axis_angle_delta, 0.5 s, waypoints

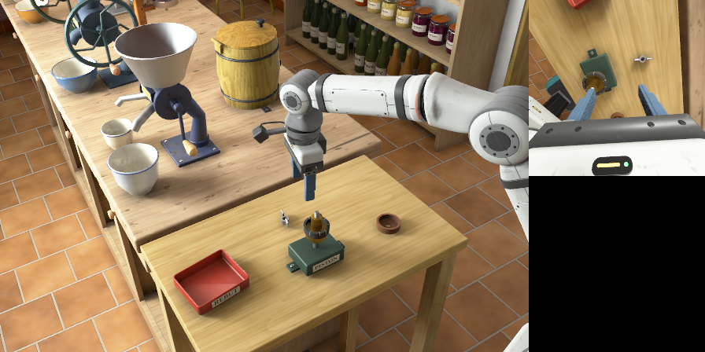R 631 91 179, 0 0 -100, 88 -48 1, 69. Camera 14 772 946, 57 -53 -63, -70 -71 -4

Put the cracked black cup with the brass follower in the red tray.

position: -5.2 1.5 -6.7; rotation: -0.03 0.98 -0.21 0.4
